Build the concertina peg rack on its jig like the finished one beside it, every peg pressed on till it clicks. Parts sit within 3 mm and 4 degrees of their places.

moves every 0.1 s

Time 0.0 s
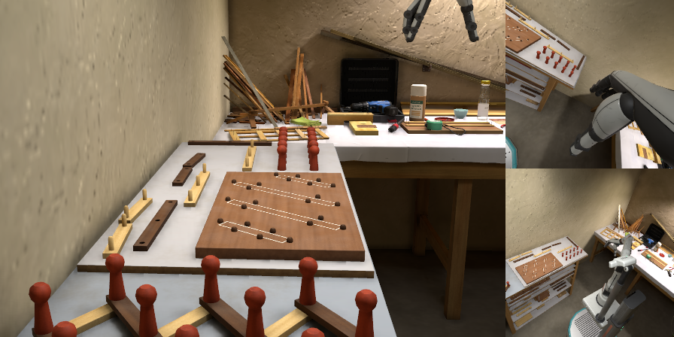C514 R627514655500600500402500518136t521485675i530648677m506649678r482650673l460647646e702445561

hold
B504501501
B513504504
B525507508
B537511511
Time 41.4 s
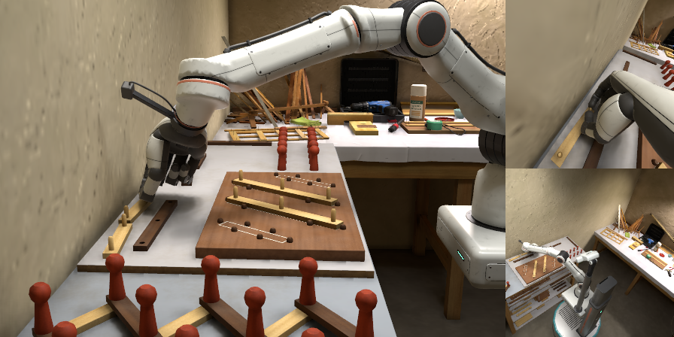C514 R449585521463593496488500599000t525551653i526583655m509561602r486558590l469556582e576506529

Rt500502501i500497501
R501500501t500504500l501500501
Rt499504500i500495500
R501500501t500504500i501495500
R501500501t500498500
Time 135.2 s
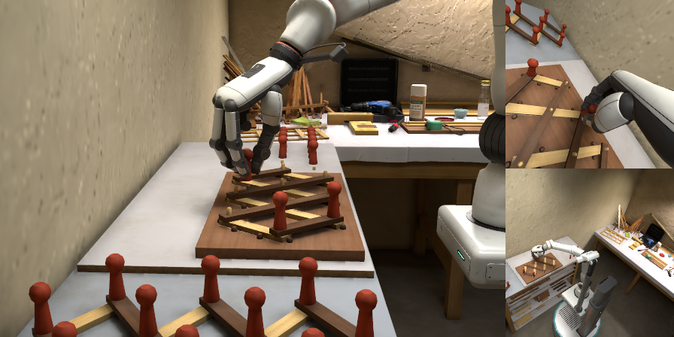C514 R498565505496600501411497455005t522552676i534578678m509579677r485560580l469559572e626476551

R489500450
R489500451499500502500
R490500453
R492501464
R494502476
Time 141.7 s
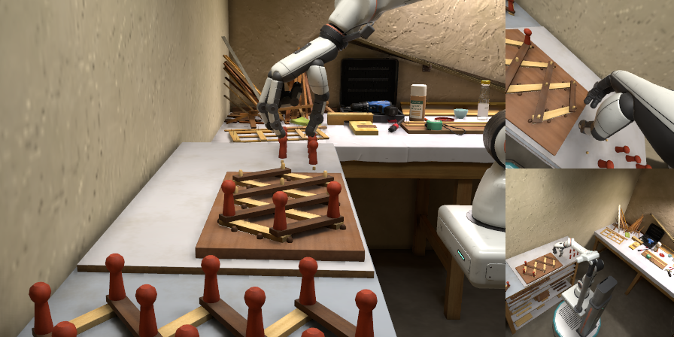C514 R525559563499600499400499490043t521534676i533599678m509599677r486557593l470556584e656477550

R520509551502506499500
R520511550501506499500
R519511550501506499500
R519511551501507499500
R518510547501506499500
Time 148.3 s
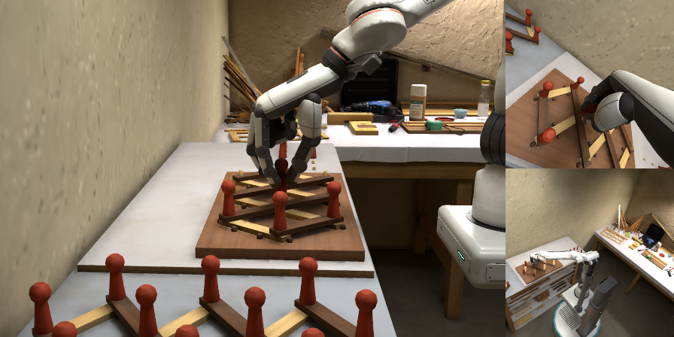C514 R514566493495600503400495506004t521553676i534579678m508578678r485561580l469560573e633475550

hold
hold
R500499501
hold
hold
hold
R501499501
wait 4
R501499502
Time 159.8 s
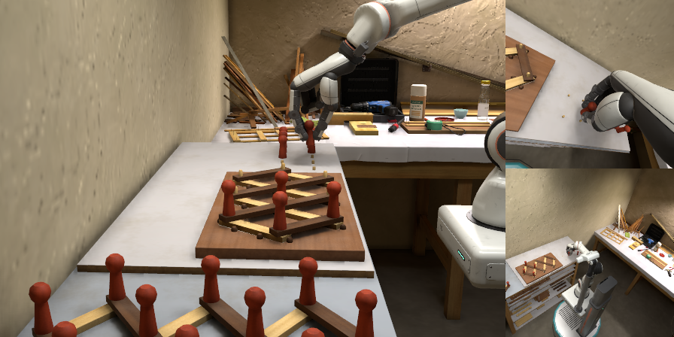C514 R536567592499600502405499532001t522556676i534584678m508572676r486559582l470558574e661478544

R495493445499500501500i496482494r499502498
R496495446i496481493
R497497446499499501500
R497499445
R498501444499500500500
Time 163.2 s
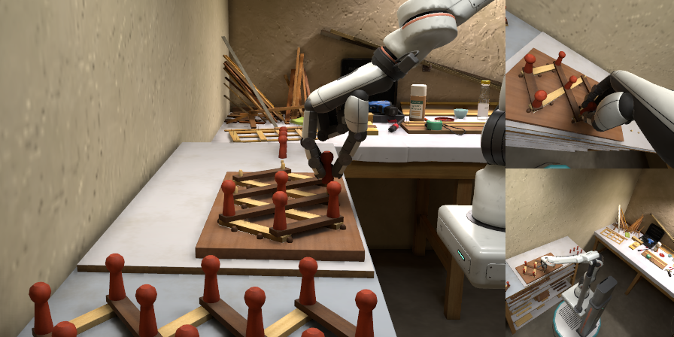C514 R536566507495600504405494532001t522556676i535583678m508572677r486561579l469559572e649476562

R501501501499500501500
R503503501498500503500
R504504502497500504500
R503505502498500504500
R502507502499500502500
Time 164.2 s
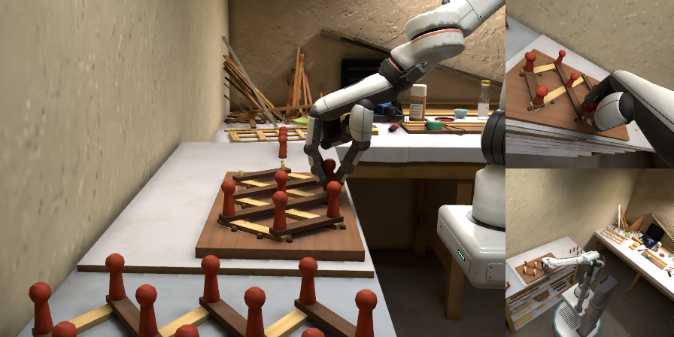C514 R537570507490599501406490532001t522556676i534583678m508572677r486561579l469559572e651477564

Rt504524491i495479491m500499500
R500505501
R500509500
R500512501
R500513501
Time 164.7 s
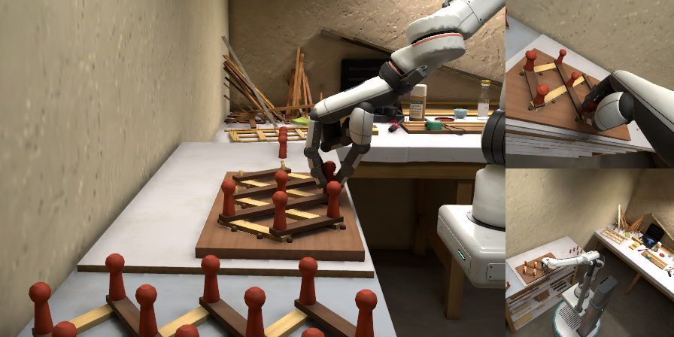C514 R537572507490599501406490532000t521556676i534583678m508571676r486561579l469559572e651476564

R500513501t503524490i497486495m500492495
hold
hold
R500504501t501512496i498492498m500497499
R500500501t500499500i500499500m500501501
R500498501i499500500m500502501
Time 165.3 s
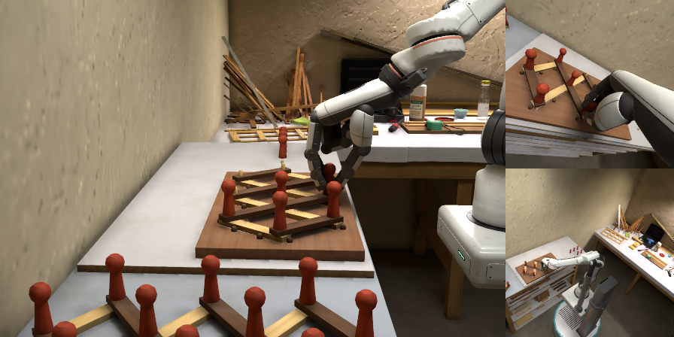C514 R537572507490599501406490532000t522556675i535585679m509571676r486561579l469559572e651477564

R499498501t500498500i499501499m500503500
R499496500t500498500i499501499m500504500
R500492500t500497500i500501499m500505500
R500487500t500491501i499507500m500517502r500498505l501498504
R500485503t500486501i499513500m500521501l500498505
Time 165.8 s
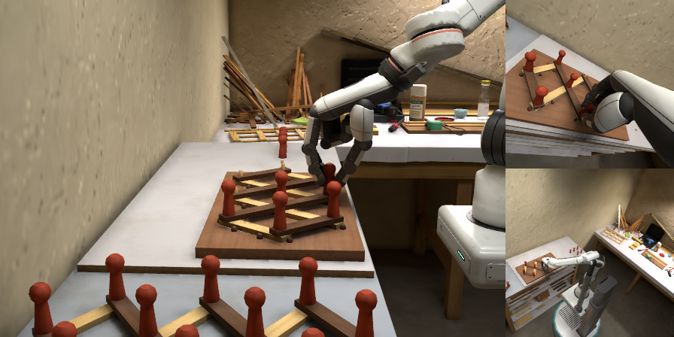C514 R537569507490599501406490532010t521551676i535588678m508578676r486560580l469559573e651477564

R498486516500499500500t500484501i499515500m500528501r500498510l501498509
R496489531500498499500i500508500m500514501r500498507l501498506
R493493545500497499500t500494500i500501500m500505501r500500505l500500504
R492497552500497499500r500500503l500500502
R492499555500497499500i500498500r500500503l500500503
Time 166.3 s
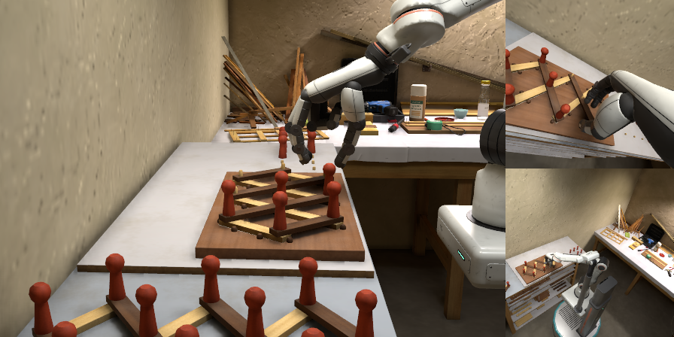C514 R534564525492600500404492527043t521535677i534600678m508600678r486558590l469556582e662479565

R492500556501497499500t500499500l501500502
R492500555501497499500r500499502l501500502
R492500555501497499500l501500501
R492500556501497499500
R492500556501497499500
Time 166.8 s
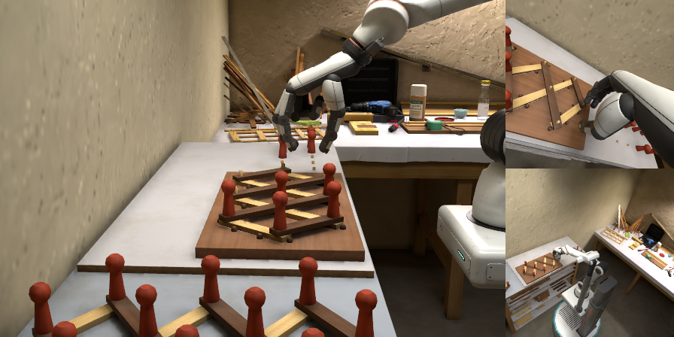C514 R530565554495600499402496520043t521534677i534599678m508599678r486557593l470556584e667480554

R492500556501497499500
R492500555502496499500
R492500555502496499500
R492500555501497499500
R492501556501497499500
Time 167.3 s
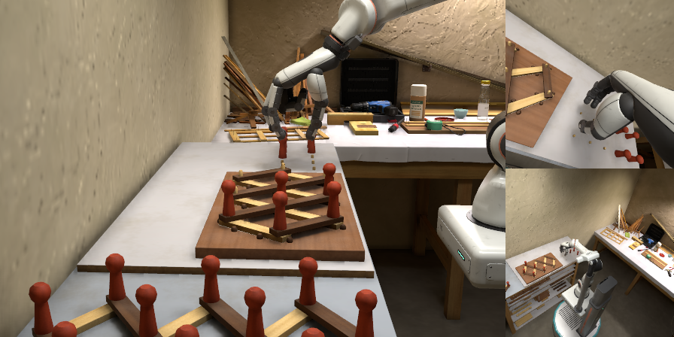C514 R525564584498600499401498513044t521534677i534599678m508599678r486557593l470556584e653476548

R492501554501497499500
R492503554502496499500
R493505552502496499500
R494505541501498499500
R496504529501499499500
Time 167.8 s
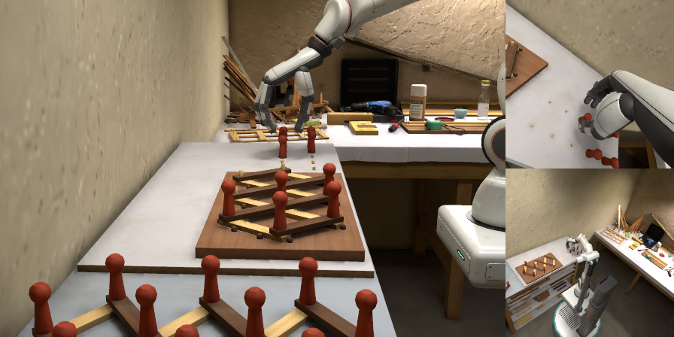C514 R520566611500600499400500507044t521534677i534599678m508599678r486557593l470556584e635475557

R498502515
hold
hold
hold
hold
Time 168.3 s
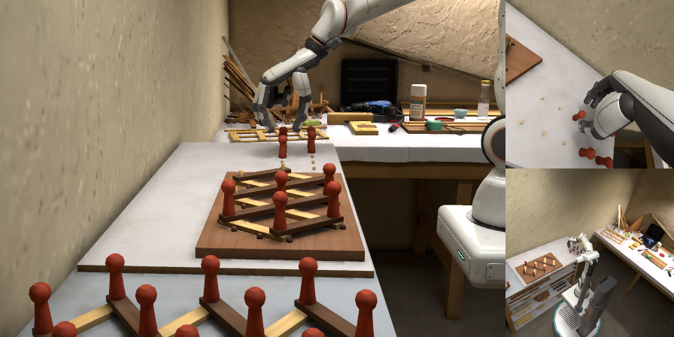C514 R520567615501600500400501506044t521534677i534599678m508599678r486557593l470556584e632475559

hold
R501500499
R501500498
hold
hold
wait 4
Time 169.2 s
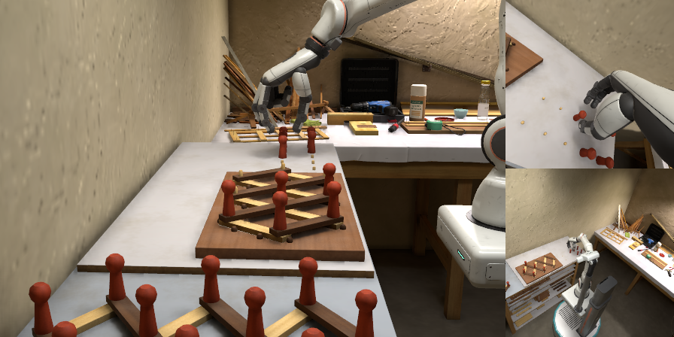C514 R520567615501600500400501506044t521534677i534599678m508599678r486557593l470556584e633475558

R501504500t500505500i500495500m501496500
R501510500500499501500
R501516500i500495500m500496500
R500518500t500504500i500495500m500496500
R500519500t500504500i500495500m500496500
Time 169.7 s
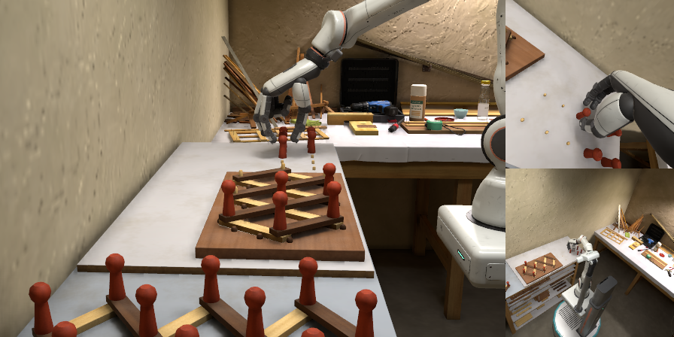C514 R520574615500600500400500505031t521540677i534592678m509594678r486557593l470556584e631476560

R501517500t500504500i500495500m500496500
R501512500t500504500i500495500m500496500
R501508499t500504500i500495500m500496500
R500505500t500504500i500495500m500496500
R500503500t500504500i500495500m500496500
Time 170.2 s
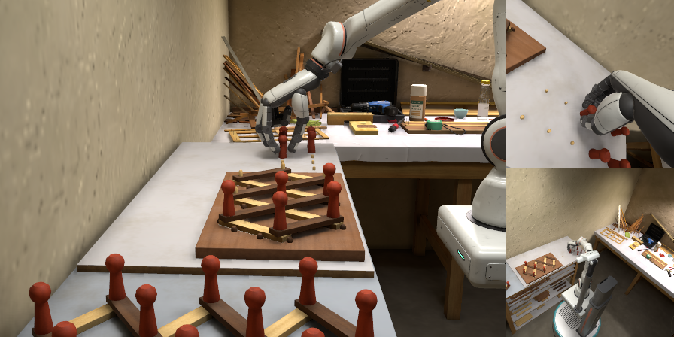C514 R520580615500600500400500505018t522546677i534584678m509588678r486557593l470556584e629476561

R501502500t500504500i500495500m500496500
R501501499t500504500i500495500m500495500
Rt499504500i500494500m500495500
Rt499504500i500494500m500495500
Rt500499500i500499500m500495500
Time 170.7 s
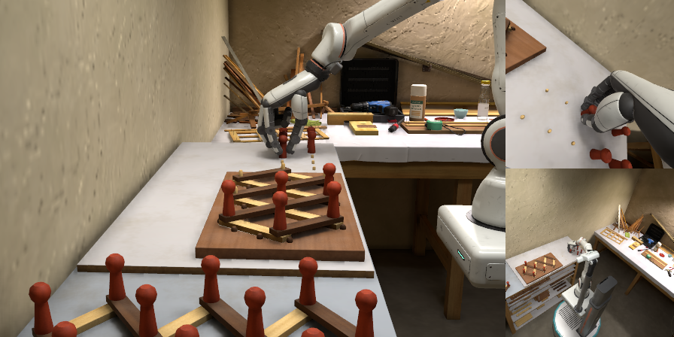C514 R520580615500600500400500505008t521550677i535578679m509582678r486557593l470556584e629476561

Rt501506498i499497498m500498499
Rt502516495i498493497m499494497r500501497l500500497
R501499500t502521493i497490496m499493496r500500496l501500496
R501494500m499492496r500500496
R501488500m500491496r500500496l501501496
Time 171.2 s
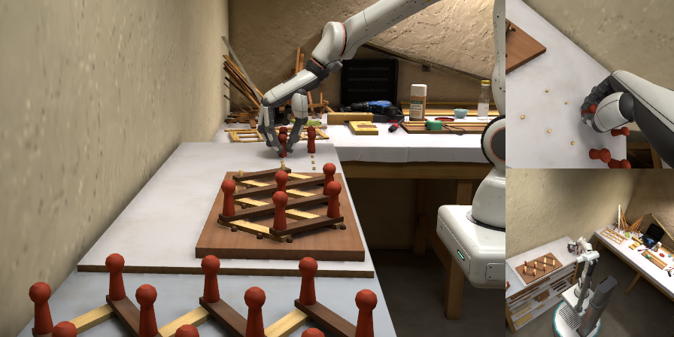C514 R520579615500600500400500505005t521553676i534577678m508581678r486557590l470556581e630476561

R500483500t502518494i498490497r500500496
R500481498t502519494r500500496l501501497
R497480486i498490496m499490495r500501496l500501497
R493480471
R490482458500500501500t502520493i497490496r499501496l500501497
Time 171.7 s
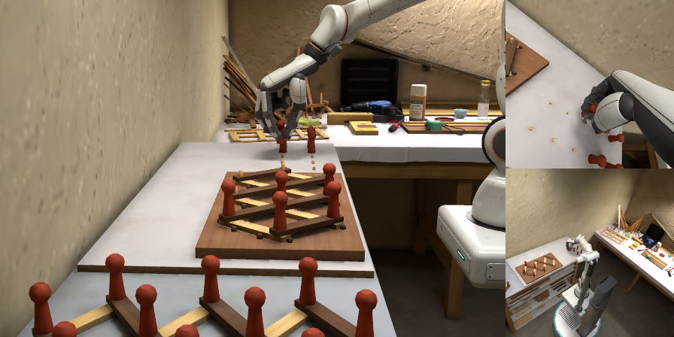C514 R518569607499600500400499506004t521553676i534575677m508581678r486558584l470558576e634475557

R489485451t503523491i497490496m500488494r499501496l500501497
R488490447500500501500t503525491i497489496m500487494l500501497
R487494447t503525490r500502498
R487498447500500501500m499486493
R487499447r500502499
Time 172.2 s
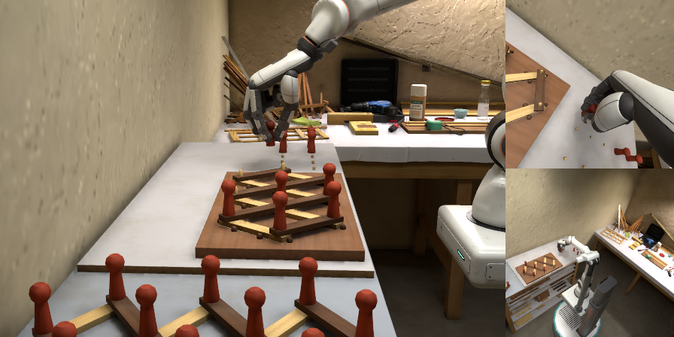C514 R511565578498600502400498506003t521554676i534575678m508581678r486560580l469559573e641475553

R488499447
R488500447499500501500
R487500447499500502500
R487499447
R488499447499499501500
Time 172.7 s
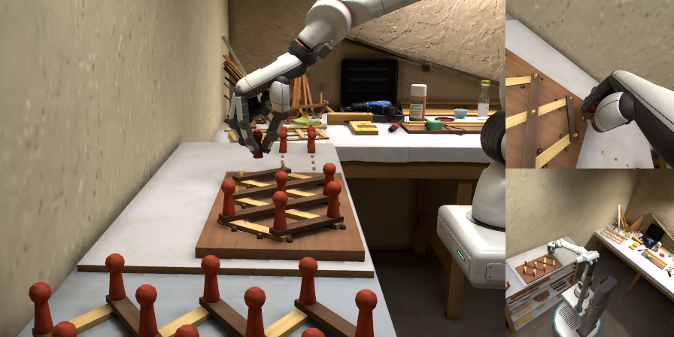C514 R504565549497600502400497506002t521554676i534575678m508581678r486560580l469559573e639475554

R488499447
R487500447499500501500
R487499447
R488500447499500502500
R488500451
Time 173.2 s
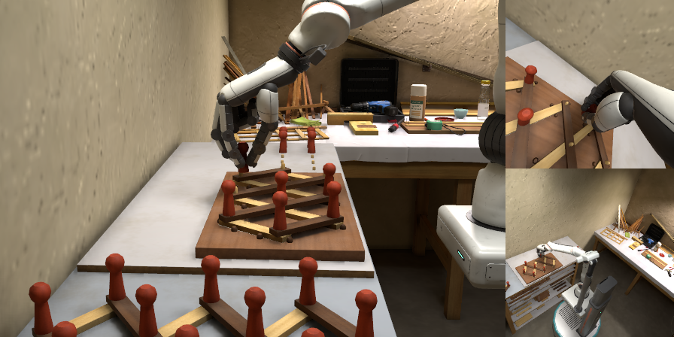C514 R497565520495600503400495506002t521554676i534575678m508581678r486560580l469559573e630476551

R491500459
R494501472
R497501487t502523491r499501499
R499499497
hold
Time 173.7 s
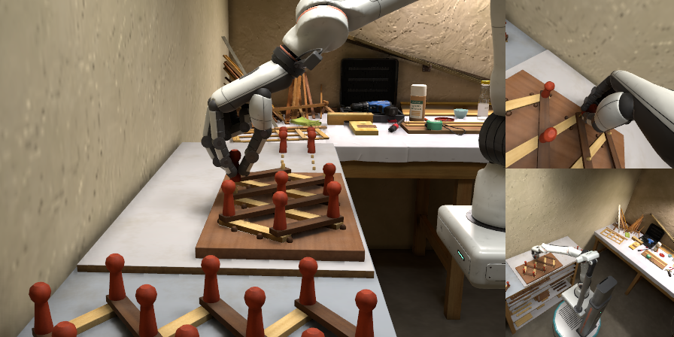C514 R494566509495600502400495506002t521554676i534575678m508581678r485561579l469559572e623477548

hold
hold
hold
R502499502
R502499503
hold
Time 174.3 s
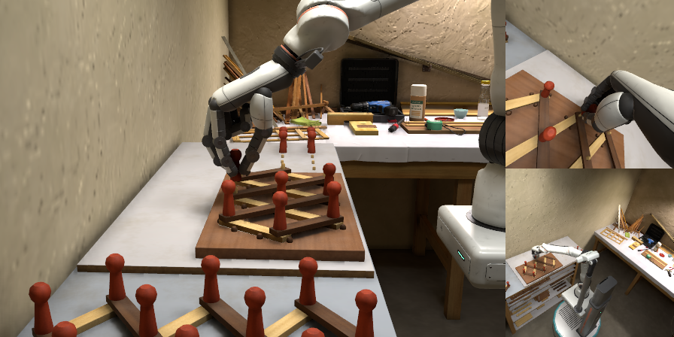C514 R494566509495600502400495506002t521554676i534575678m508581678r485561579l469559572e624477548

hold
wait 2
Rm500485492
hold
hold
R500504499501500501500
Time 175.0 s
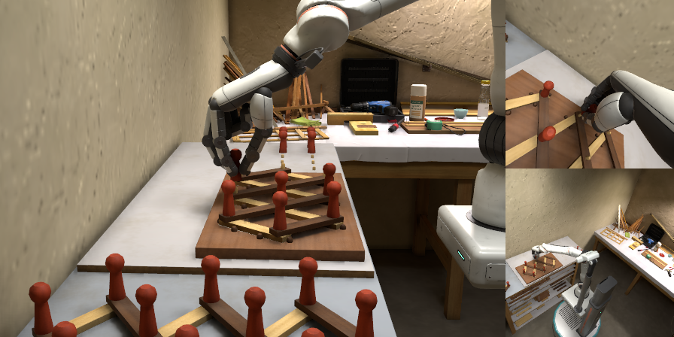C514 R494566510494600502400494506003t521554676i534575678m508581678r485561579l469559572e624477548

R500508498501500502500
R501510498
R501509500
R501506501
hold
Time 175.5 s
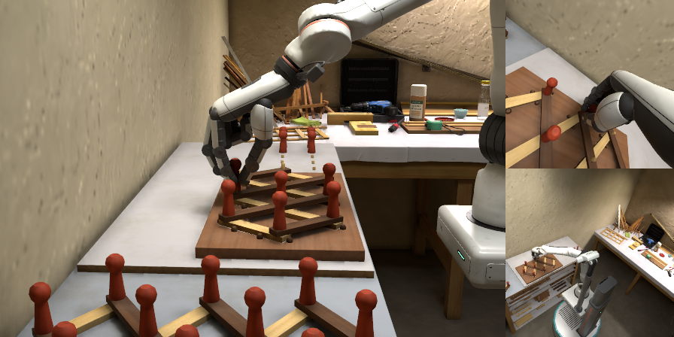C514 R494570509493600503400493506003t521554676i534575678m509581678r485561579l469559572e623477548

hold
R501506501499501500500
R501510501
R501513501
R501514501
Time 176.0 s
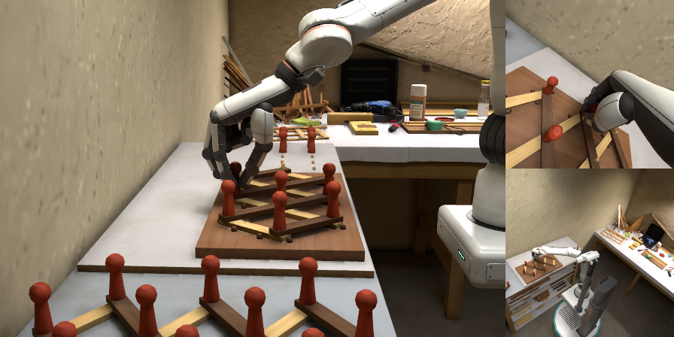C514 R494572509492600502401492507002t521554676i534574677m508581677r485561579l469559572e622477547

R501512501
Rt503525491i497489496m500487495
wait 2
R501506501t501513496i498494498m499493497
R501502501t499500500i500500499m500499500
R501501501t500499500i500501500m500501500
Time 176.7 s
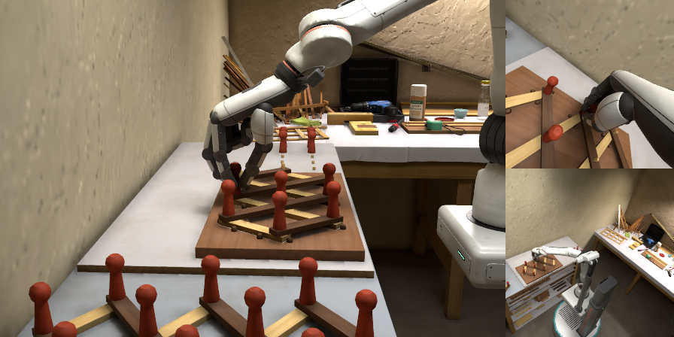C514 R494572509493600502401492507003t521554676i534575678m508582678r485561579l469559572e623477547

R501500501t500498500i500502500
R501497501t500498500i500502500m500502499
R501494501t500497500i500503500m500502499
R501489501t500491500i500513500m500508499r500498505l501498503
R501486501t500486501i500519500m500516500l501496505
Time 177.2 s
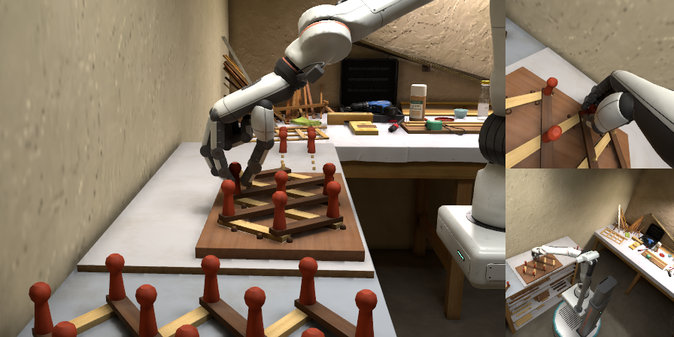C514 R494570509493600502400493507013t521549676i534580678m509587677r485560580l469559573e623477548

R501483501t501485501i499521500r500498510l501498507
R501482503i500512500m500507500r500499507l500499504
R503482513500499500500i500504500r500500505l501500502
R506486525500497500500m500498500r500500503l501500502
R510492539500495499500r500500503l501500502
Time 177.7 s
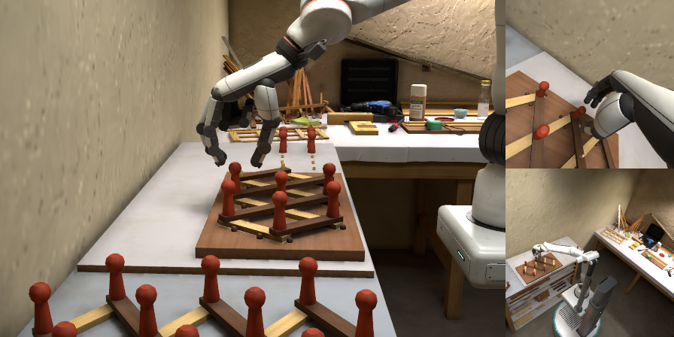C514 R495562514493600502400493505044t522534677i534599678m509599677r486558590l470556580e628476550

R512497547500494499500l500500502
R512499552500494499500r500499502l500500503
R512499552500494499500r500499502
R512499552500494499500l501500502
R512499552500494499500l501500501
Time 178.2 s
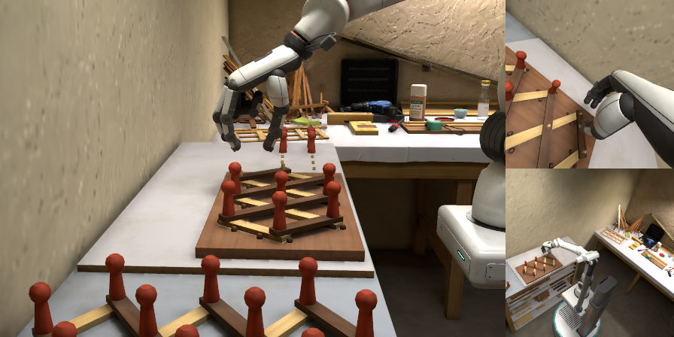C514 R501561541494600501400494493043t522534677i534599678m509598677r486557594l469556584e638475554

R512500551501494499500
R513500552501494499500
R513500551501494498500
R512500550501494498500
R511500551501493498500
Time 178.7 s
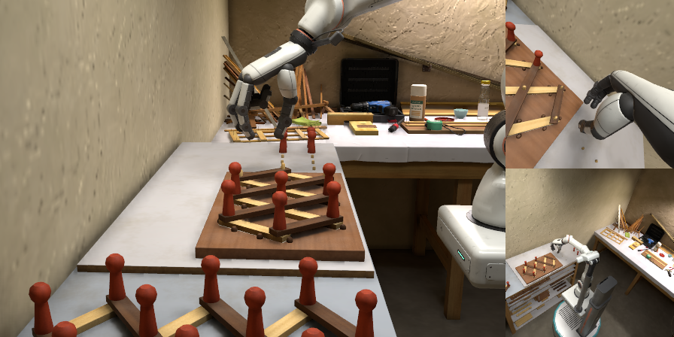C514 R508561568496600500402496481043t522534677i534599678m509598677r486557594l470556584e639475554

R512500551501493499500
R512501551501494499500
R512502551501494498500
R512503551501494498500
R512505551501494498500
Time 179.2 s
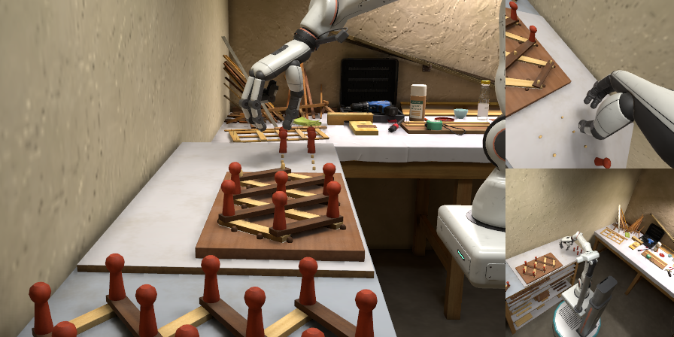C514 R514561596497600500405497469043t522534677i534599678m509598677r486557594l470556584e631476559

R512506551500494498500
R511508551500494498500
R511509549501494498500
R511510546501494498500
R509508537501495499500
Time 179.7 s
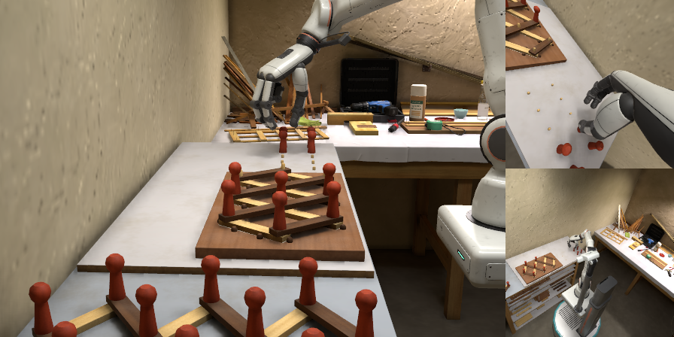C514 R520566623499600499409499458043t522534677i534599678m509598677r486557594l470556584e620479572

R507505526501497499500
R504502512
R501500503
hold
hold
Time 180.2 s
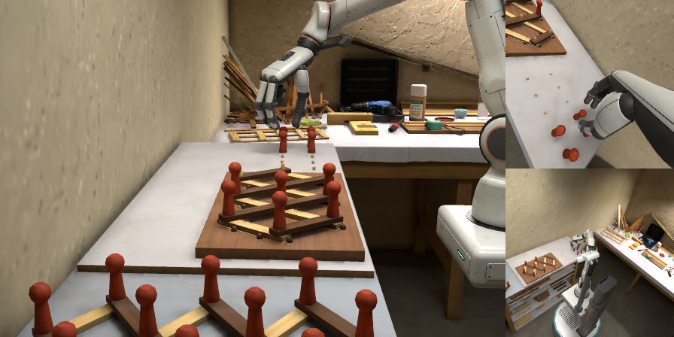C514 R521567631500600500410500456043t522534677i534599678m509598677r486557594l470556584e618481577

hold
hold
hold
R500499498
hold
R501500498
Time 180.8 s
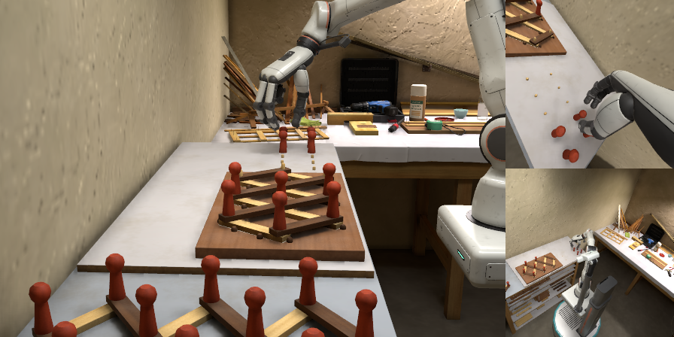C514 R521567630500600500410500456043t522534677i534599678m509598677r486557594l470556584e618481576

hold
hold
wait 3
R499503500t500506500i500496501m500496501
R498508500500499501500
R499514500t500506500i500495500m500496500
